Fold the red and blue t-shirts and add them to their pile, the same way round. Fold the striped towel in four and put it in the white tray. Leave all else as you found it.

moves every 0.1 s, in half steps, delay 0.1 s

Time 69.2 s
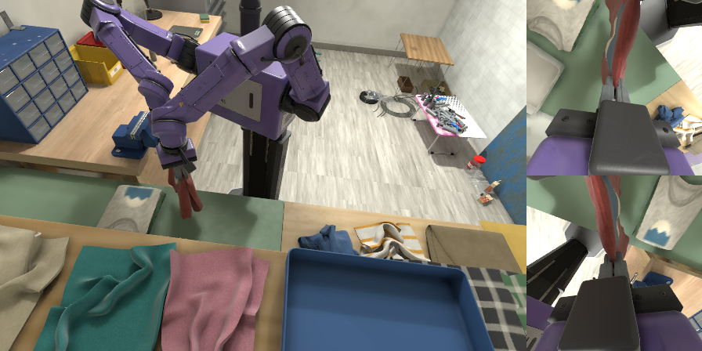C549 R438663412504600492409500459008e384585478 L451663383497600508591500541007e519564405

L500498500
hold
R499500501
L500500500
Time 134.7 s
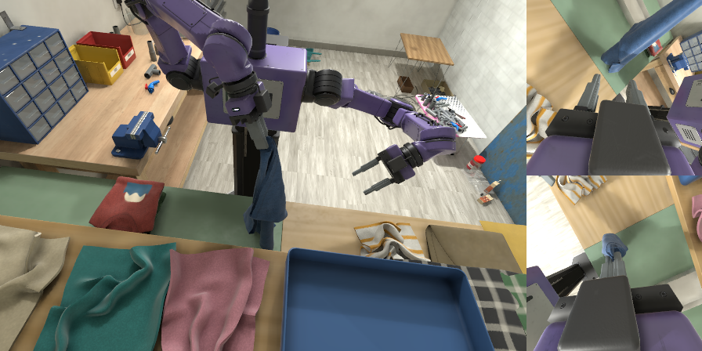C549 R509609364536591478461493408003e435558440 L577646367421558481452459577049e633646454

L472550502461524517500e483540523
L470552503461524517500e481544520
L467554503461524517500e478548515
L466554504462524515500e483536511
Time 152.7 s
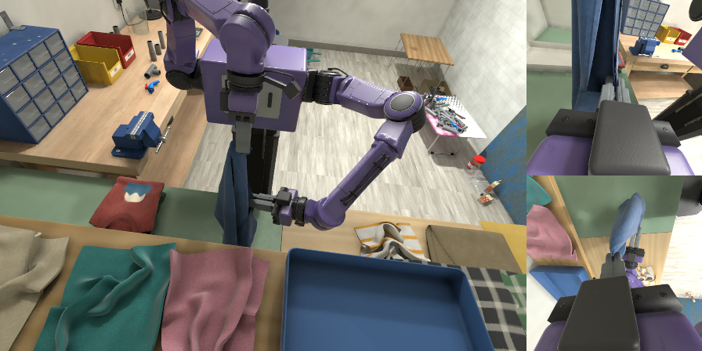C549 R497603354498597476508524597003e456559439 L501660362407521532532500595003e602604396

hold
hold
hold
hold
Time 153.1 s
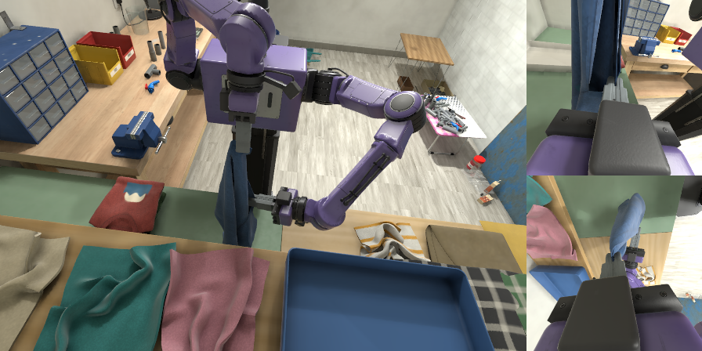C549 R497603354498597476508524597003e456559439 L501660362407521532532500595003e602604396

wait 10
R496500501500492503500 L504498499499498499500
R493500504500484503500 L509498498497498494500
R488500505498474504500 L514498498496496490500e504476513
R485500508500466506500 L517496498496496487500
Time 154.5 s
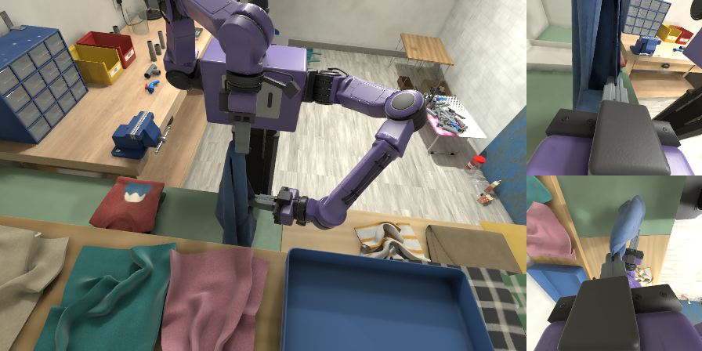C549 R497603354498597476502524597003e455559439 L502659362408523531532500595003e603604396

R483502508498462507500 L518496499496496487500
R481502509498460507500 L520494498496496487500
R481502506498460507500e460492501 L521496497496496487500
R483502508500458508500 L521494497496496487500
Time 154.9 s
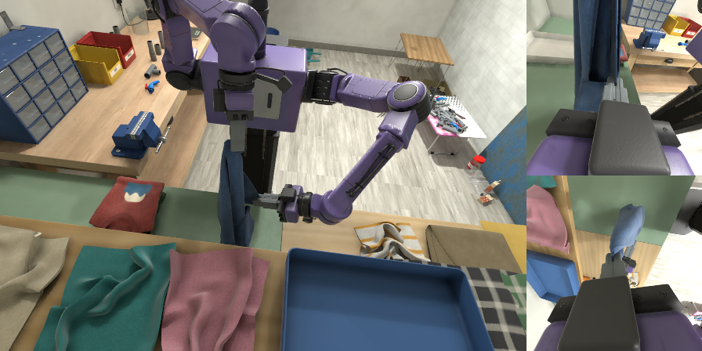C549 R494603355500597474480525595003e451558440 L506659361409530528529500596003e603599399

R483504508500458508500 L520494498495496486500
R483504508500458508500 L518492499496496484500
R483502508498460507500 L518492499496496484500
R481502509498460507500 L517490498495496486500
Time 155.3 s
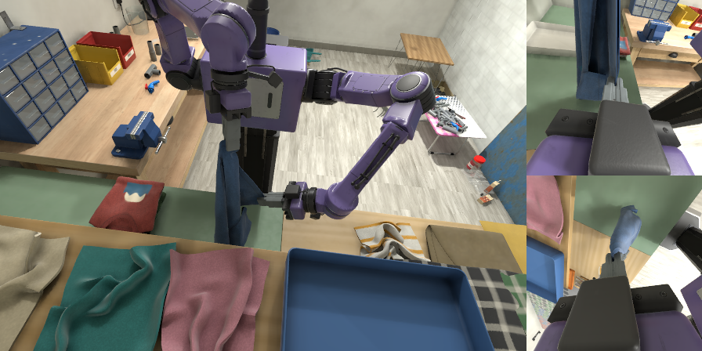C549 R491604356502597474456524586003e444557440 L509658361411539525527500596003e605594402

R481502509498460507500 L517490498495496486500
R484502509501458507500 L516488499496494487500
R483504508500458508500 L516490499498494486500
R484504509500458508500 L516488499495496486500
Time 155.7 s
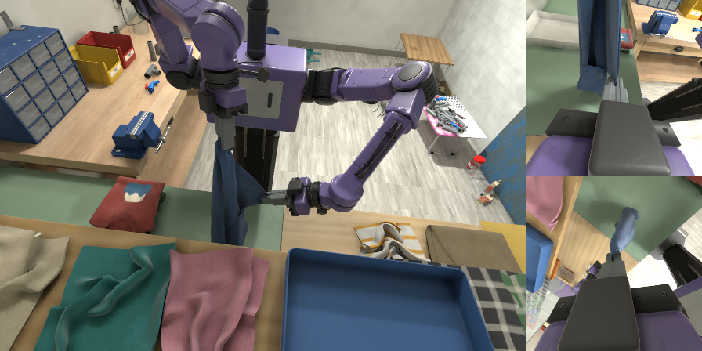C549 R488604358504597475435522573003e438557440 L512656361414546521524500597003e605590406

R484504509498460507500e461508495 L516488499495496486500
R484504509498460507500 L513488499494496484500
R481504509500460508500 L513488499495496483500
R481504509500460508500 L511486501495496483500
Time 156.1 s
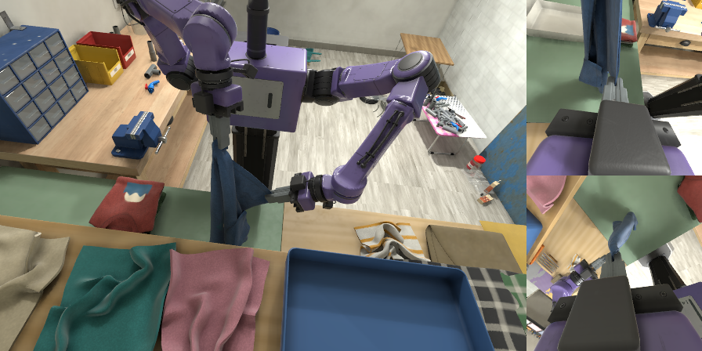C549 R485605359506597475418519555003e432558440 L515654360418554517521501598003e605585409

R483504511500460508500 L514484501495496483500
R483506511500460508500 L514482501495496483500
R483506511500458508500 L514480501494496481500
R483506511500458508500 L514480501494496481500
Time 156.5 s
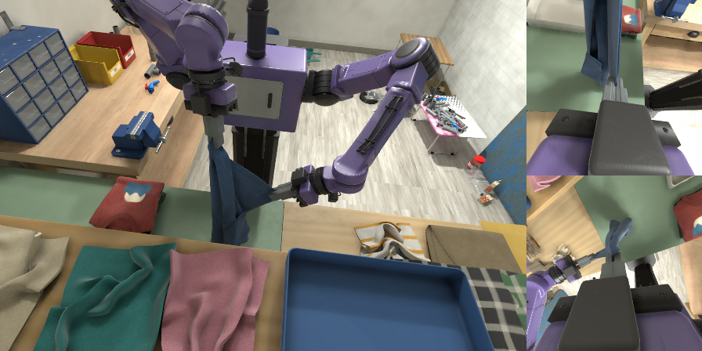C549 R482606361507597476406514530003e425560439 L517651360424564513518502598003e602577414

R483506511500458508500e468512491 L511478501494496481500
R483506511500460508500e468514491 L511478501495496483500
R484506509500460508500e468514491 L511476501495496483500
R484508509500460508500e472514493 L514476501495496483500
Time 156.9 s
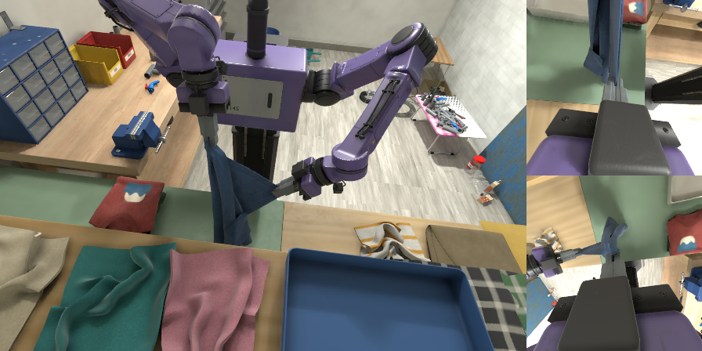C549 R479607362508597478401510509003e421562438 L519647361430571510517503599003e599572418

R484506509500460508500e472514493 L514474501494496481500
R483506511500460508500 L511474501494496481500
R483506511498460510500 L508474500494496481500
R483508508498460510500 L507474502495496483500
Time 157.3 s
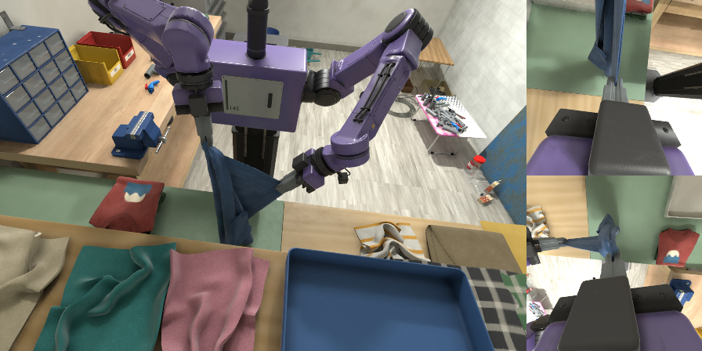C549 R476609364508597479401505485003e416564437 L521643361438578505515505599003e595567423

R485508508500458508500 L507474502495496483500
R485508508500458508500 L507474502495496483500
R485506508500460508500 L504474502494496481500
R484506506500460508500e478518490 L504472502494496481500
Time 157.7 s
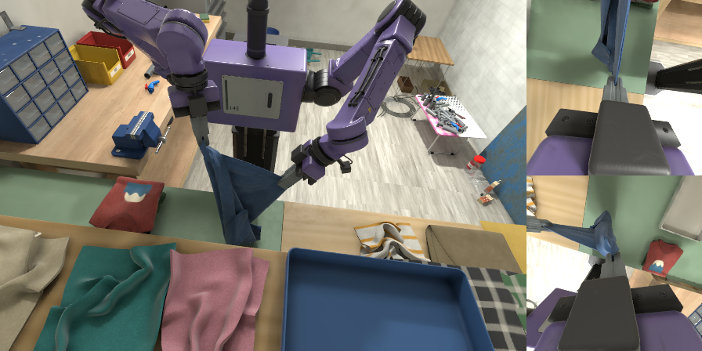C549 R473610365508598481409500458003e411567436 L523638361448585501513507599003e589561429

R484508506500460508500e478520488 L503472503494498481500
R485508508500458508500 L501472501497498481500e482488516
R487508506500460508500 L500472503497498481500e497496508
R487508506500460508500 L501472501497498481500e508502503
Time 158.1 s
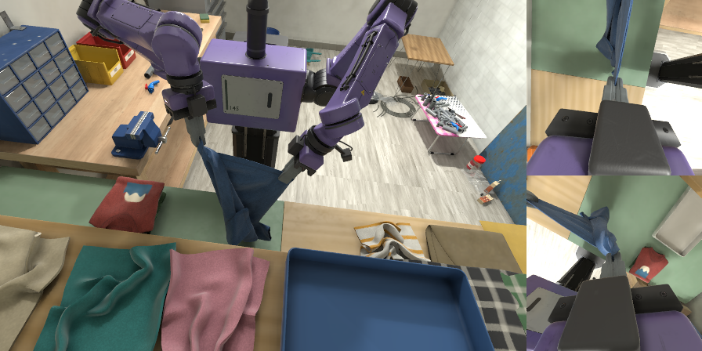C549 R471611366508598482420496440003e408570434 L523634361457590498512508599003e585558432

R487508506500460508500 L501472501497498481500e507502502
R487508506500458508500 L499470501494498481500e503500500
R486508505500458508500 L497470503495498480500e496498501
R486508505501458507500 L496468501495496480500e491496502
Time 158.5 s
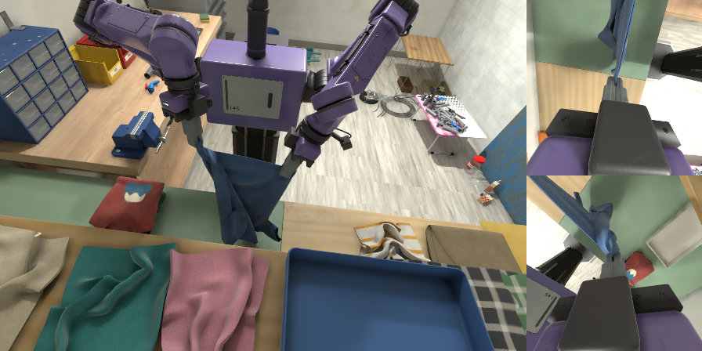C549 R469613367507598484437492422003e405572433 L523629361467594495512509599003e586559433

R486508505501460507500 L496468501495496480500e486494502
R487508506501460507500 L494468503494496481500e483494505
R488508505500460508500 L494468503495498483500e480492505
R488510505500460508500 L494468505495498483500e477492505
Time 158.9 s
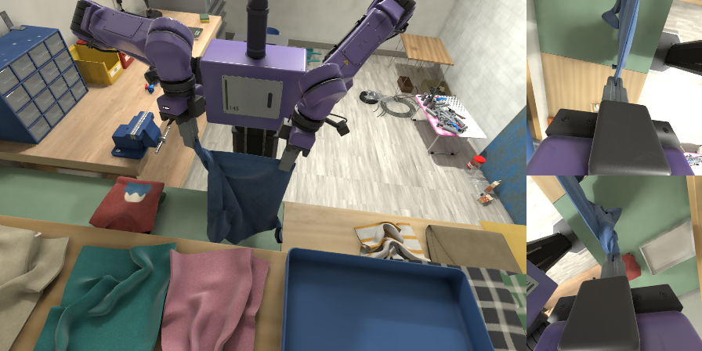C549 R466614368507599486459490410003e402575432 L522623362478597492511511599003e584558433

R488508505498462507500 L493468504495498483500e476492503
R489508502500464506500 L493470504496498484500e476494503
R491506502500472506500 L493476501498498486500e482498498
R493504501500478506500 L496482501499498490500e489500497
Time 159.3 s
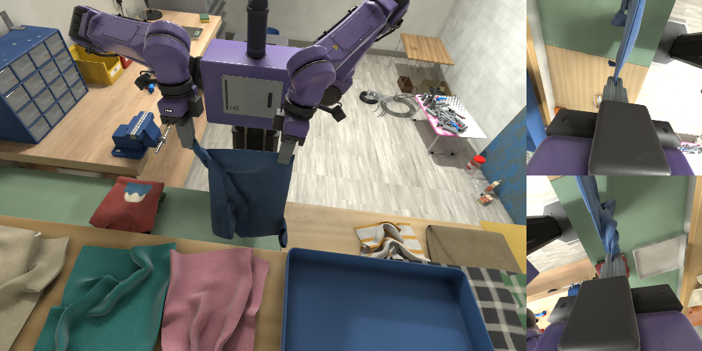C549 R464616369506599487482488402003e400579430 L521618362489599489511512599003e579556434

R497502500500488503500 L497490500e496500496
hold
R501500501500498500500
hold
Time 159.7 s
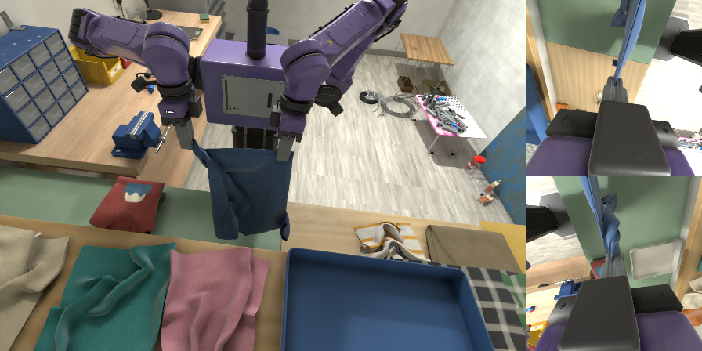C549 R464616369505599488488488401003e399579430 L520616362491599489511512599003e578556433

R499500501
hold
hold
hold
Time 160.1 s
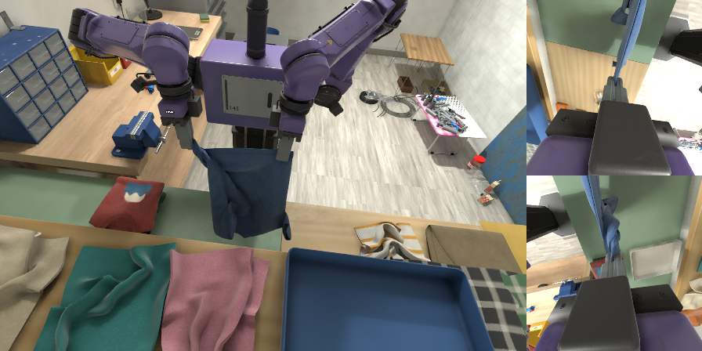C549 R464616369505599487488488401003e399579430 L520616362491599489511512599003e578556433

hold
hold
hold
hold
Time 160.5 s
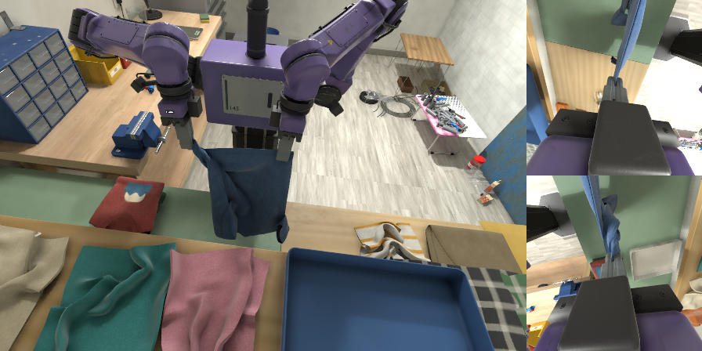C549 R464616369505599487488488401003e399579430 L520616362491599489511512599003e578556433

hold
hold
hold
hold
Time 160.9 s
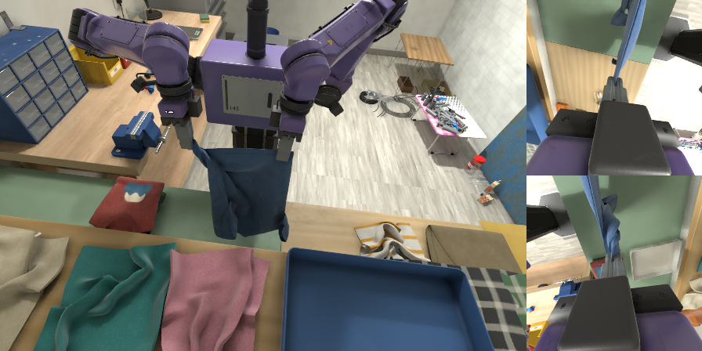C549 R464616369505599487488488401003e399579430 L520616362491599489511512599003e578556433

hold
hold
hold
hold
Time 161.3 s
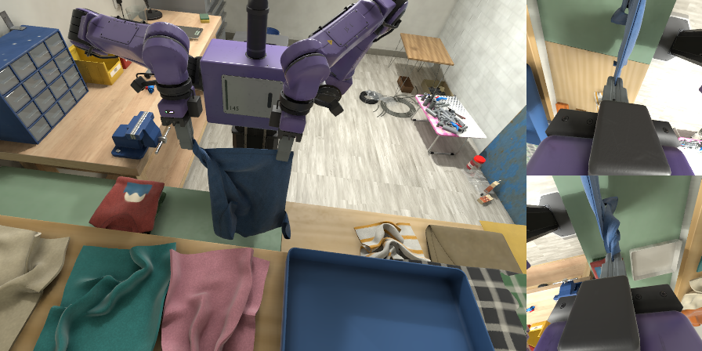C549 R464616369505599487488488401003e399579430 L520616362491599489511512599003e578556433

hold
hold
hold
hold
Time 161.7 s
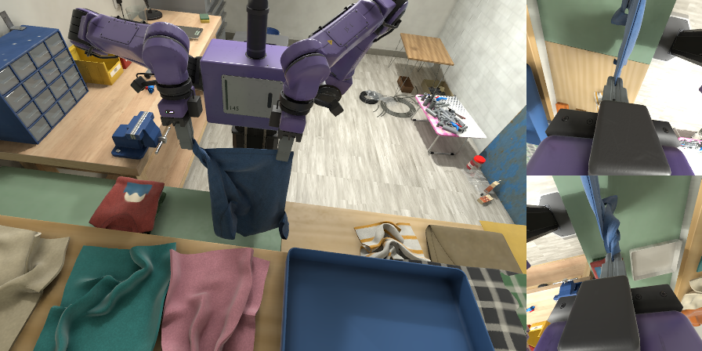C549 R464616369505599487488488401003e399579430 L520616362491599489511512599003e578556433

hold
hold
hold
hold
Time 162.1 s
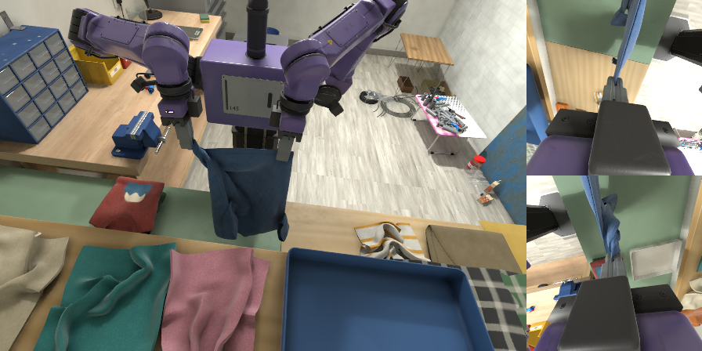C549 R464616369505599487488488401003e399579430 L520616362491599489511512599003e578556433

hold
hold
hold
hold
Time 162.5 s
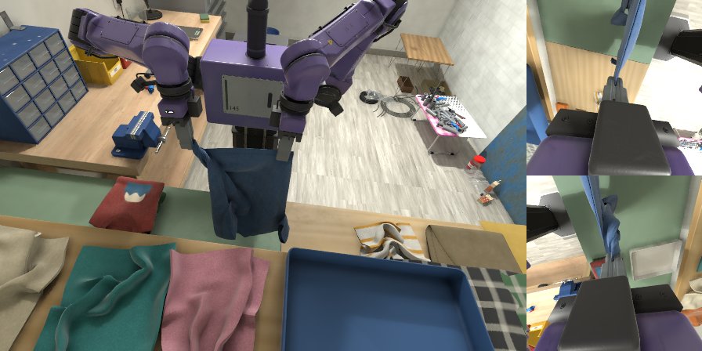C549 R464616369505599487488488401003e399579430 L520616362491599489511512599003e578556433

hold
hold
hold
hold
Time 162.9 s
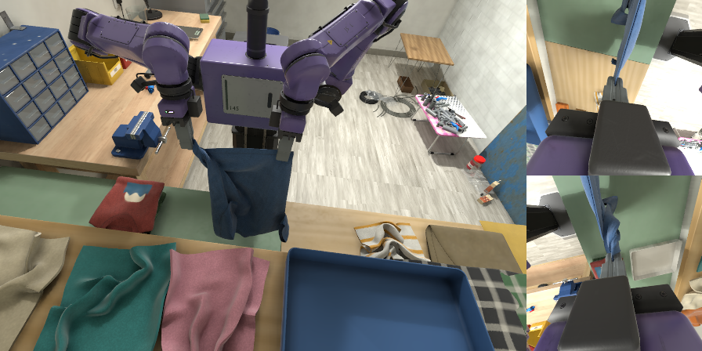C549 R464616369505599487488488401003e399579430 L520616362491599489511512599003e578556433

hold
hold
hold
hold
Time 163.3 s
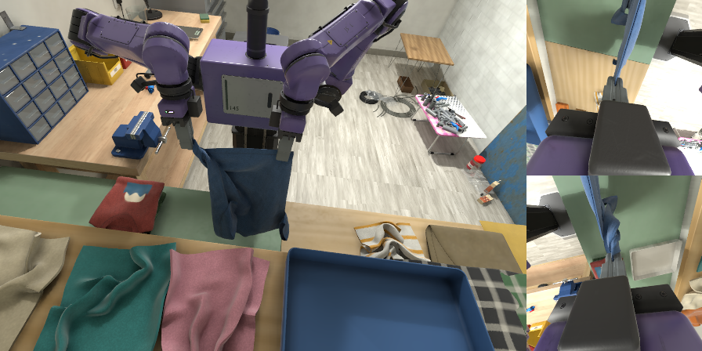C549 R464616369505599487488488401003e399579430 L520616362491599489511512599003e578556433

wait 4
L503498500
R496500501 L506498500e509504498
R494500503 L507498499e516506494
R493500501 L507500499e519508491
R493500501 L507500499e520508490
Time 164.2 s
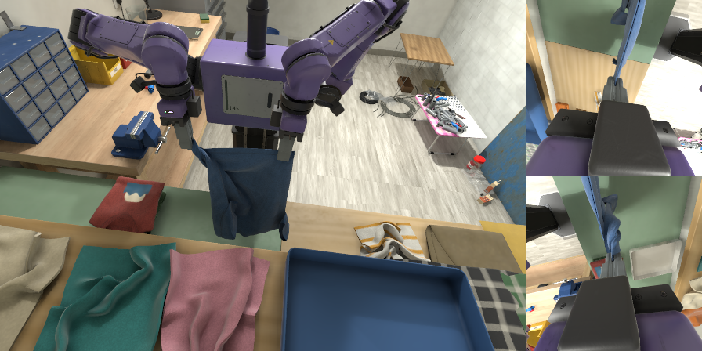C549 R463616369505599487488488401003e399580430 L521616362491599489511512599003e580557433

R490500501 L508500500e520508490
R490500501 L510500499e520508490
R491498502 L510500499499500499500e519510491
R491500502 L510500499e517510489
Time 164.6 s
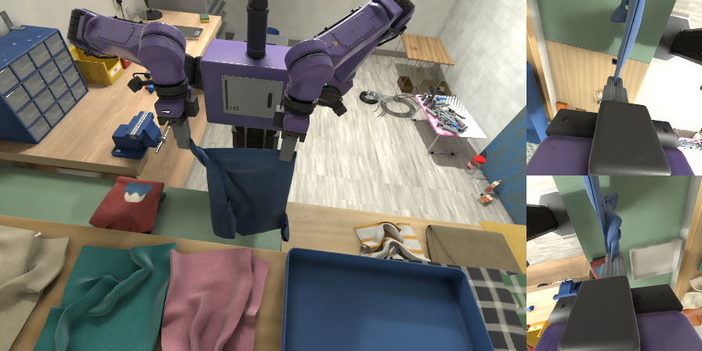C549 R462616369505599487488488401003e398580431 L522616362491599489511512599003e583558431

R491500502 L507500499e517510489
R490500501 L509500498e517510489
R490500501 L507500499e517510489
R493500501 L510500499e517510489
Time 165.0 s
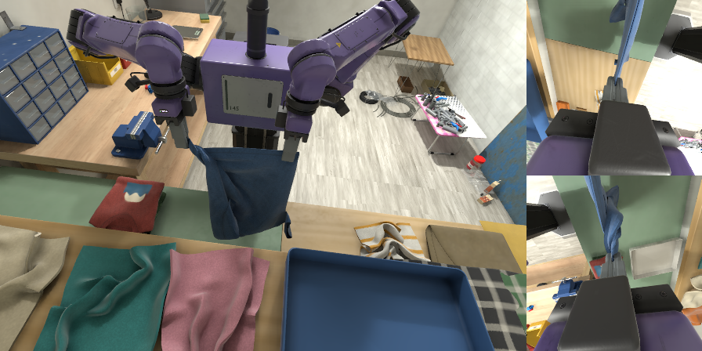C549 R460616369505599487488488401003e397580432 L524616362492599488511512599003e586560429

R493500501 L510500499e519510491
R491500502 L510500499e517512489
R491500502 L510500499e516512491
R490500501 L508498500e516512491
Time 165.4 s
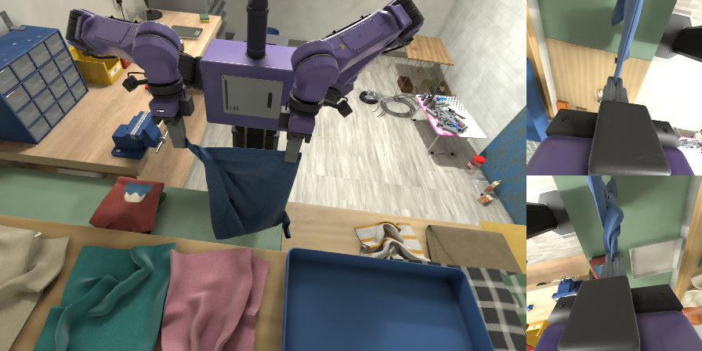C549 R459616369505599487488488401003e396581432 L525616362492599488511512599003e589562427

R490498501 L507498499e516512491
R490498501 L507498499e516512491
R491498502 L510500499e516512491
R491500502 L510500499e516512491
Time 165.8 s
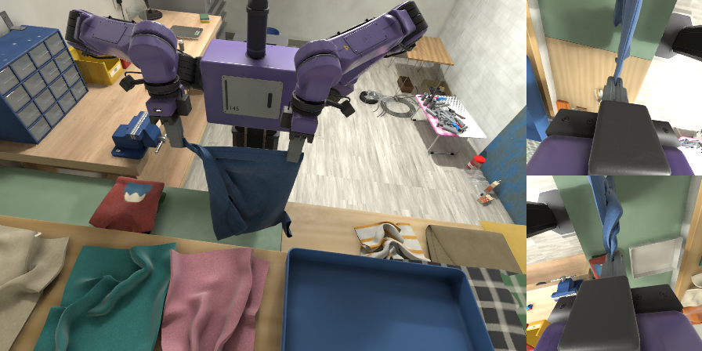C549 R458616370506599487488488401003e395581433 L526616361492599488511512599003e592564426

R490500501 L510500499e516512491
R500500500 L500500500e500500500
hold
hold
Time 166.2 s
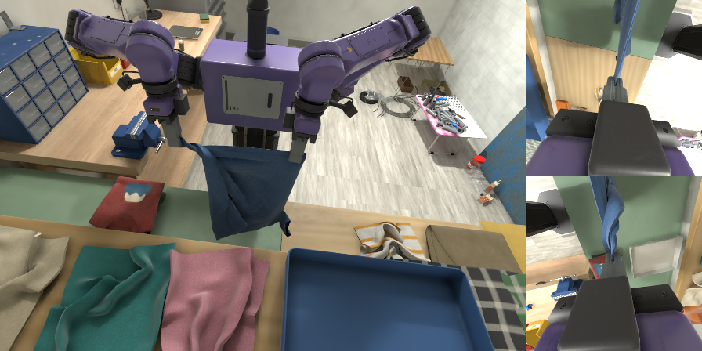C549 R457616370506599487488488401003e395581433 L528616361492599488511512599003e594566424

hold
hold
hold
hold
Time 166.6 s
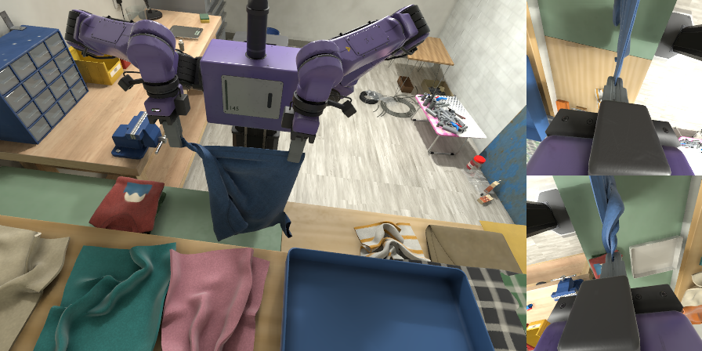C549 R457616370506599487488488401003e395581433 L527616361492599488511512599003e593565425

hold
hold
hold
hold
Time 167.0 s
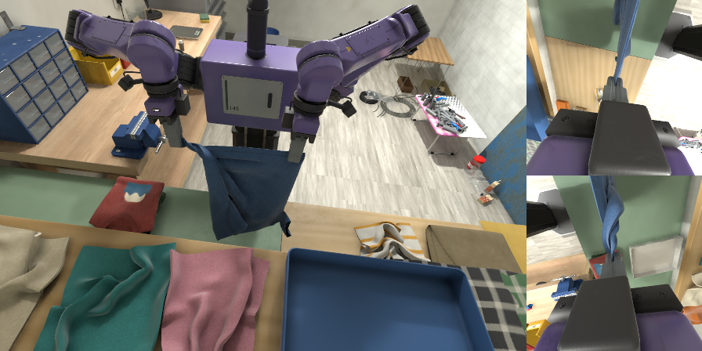C549 R457616370505599488488488401003e395581433 L527616361492599488511512599003e593565425

hold
hold
hold
hold
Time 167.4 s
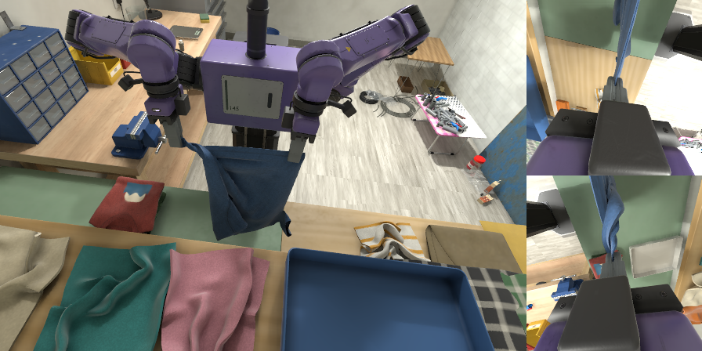C549 R457616370505599488488488401003e395581433 L527616361492599488511512599003e593565425

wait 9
R495500494499492501500 L497500511501494501500e504502499
R486500488497486503500 L489500524503488503500e509506498
R478500479496478504500 L480500540506478503500e508504500
R473500476494472505500 L474500551507472505500e507502502
R470500473493468507500 L466500558507468505500e504500504
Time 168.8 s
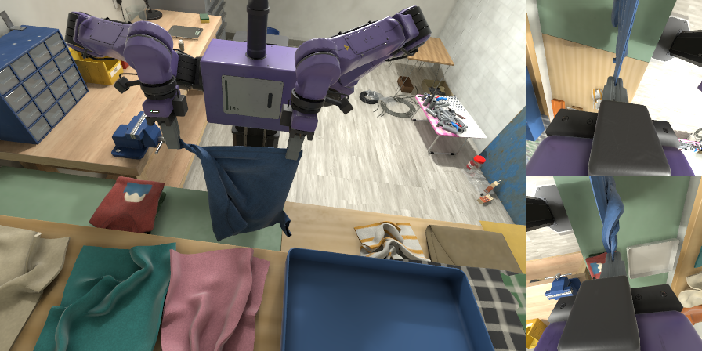C549 R455616368505599487495487401003e394583432 L525616365491599489505511599003e594566425

R470500473493466507500 L463500561508466506500e500500503
R470500473491466508500 L460500560508466506500e496498501
R471500475491466508500 L456500559508466506500e493498498
R471500475493466507500 L453500559508466506500e490496495
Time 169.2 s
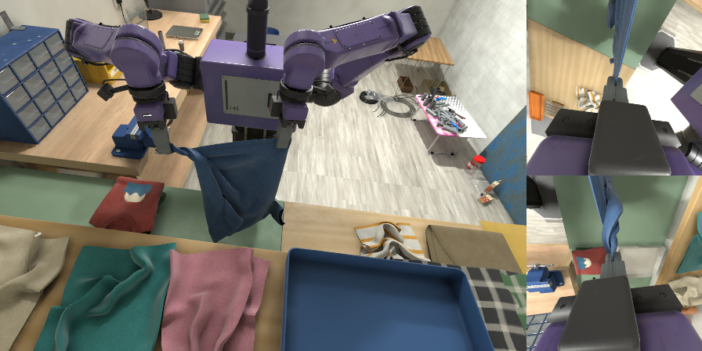C549 R450616363505599484515483403003e393586431 L519616374490599491485507599003e595566425

R473500476493466507500 L452500557510466505500e488496492
R473500479493466507500 L448500556510466505500e485498487
R473500482491466508500 L447500554511466506500e482502481
R473500482492468510500 L442500555511466506500e480506475
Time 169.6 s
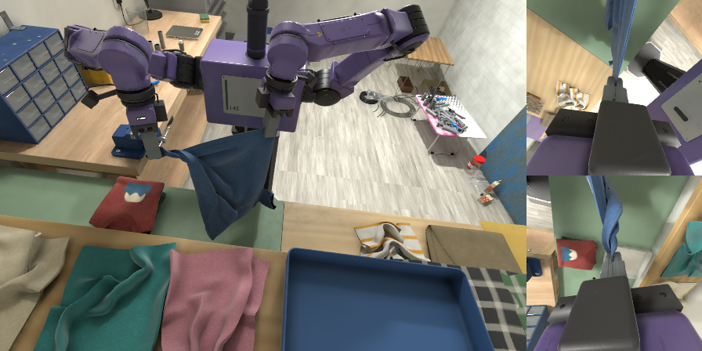C549 R446616359505598480535480408003e391589430 L511616384488599494466502594003e593565424

R474500483491468511500 L439502555511466506500e474504475
R474502483491470511500 L435502556511468506500e465494486
R472502485491470511500 L432502556511468506500e458484498
R472502485491470511500 L427502556511468506500e450478508
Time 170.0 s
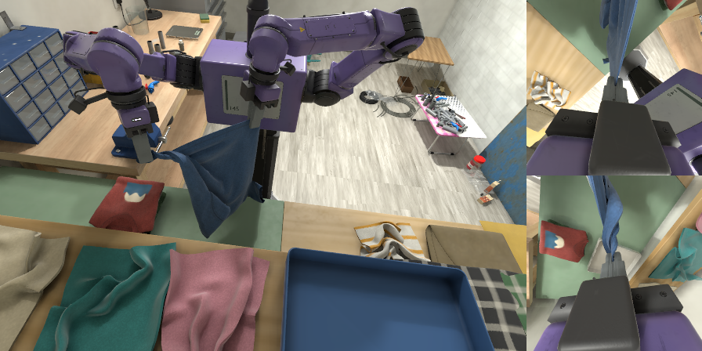C549 R441617356503597476555478419003e389593430 L500617394486599497446494584003e586564421

R474502486491468511500 L425502555511468506500e448482502
R477502486491468511500 L423504552511468506500e445488493
R478504488491468511500 L421504547511468506500e444490495
R482504486494470511500 L422504542511468506500
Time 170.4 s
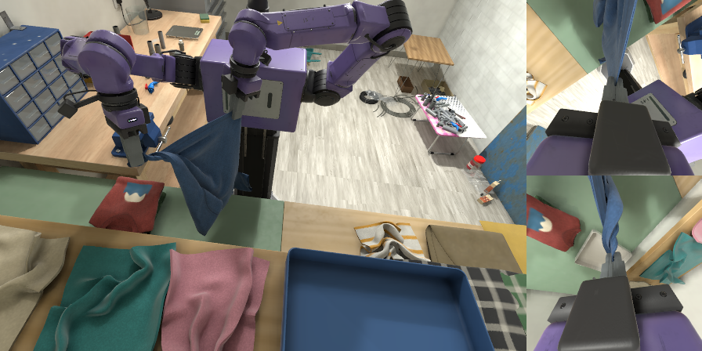C549 R437617354502596472568478430003e387596430 L488617402483599500433489573003e579562421

R484504488494470511500 L422504539511468506500
R486504491494470514500 L420504537511468506500
R486504494494470514500 L421506535510468505500
R488506492495470515500 L421506532508468503500e433498501
